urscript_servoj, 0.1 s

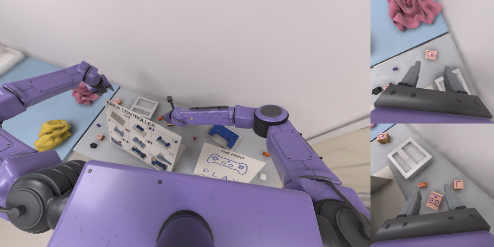R joints 71 4 71 84 21 51 50, 482 162 94, 45 45 -77, 71 -71 0, 57. L joints 116 75 42 95 54 66 51, 530 522 187, 30 26 -92, 67 -74 1, 58. Torso joints 832. Base. Head 8 64. Camera 111 9 766, 43 6 -90, 14 -99 0
servoj([1.2412, 0.0688, 1.2399, 1.4651, 0.3736, 0.8890, 0.8724]) # right
rq_move(100) # right
servoj([2.0255, 1.3155, 0.7307, 1.6511, 0.9348, 1.1434, 0.8945]) # left
rq_move(98) # left
set_torso([0.832])
set_base([0.000, 0.000, 0.0000])
set_head([0.1411, 1.1181])

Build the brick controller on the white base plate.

servoj([1.1997, -0.1140, 1.2514, 1.2198, 0.4572, 0.8275, 0.8008]) # right
servoj([2.0427, 1.4083, 0.7009, 1.6138, 0.8470, 1.1680, 0.9679]) # left
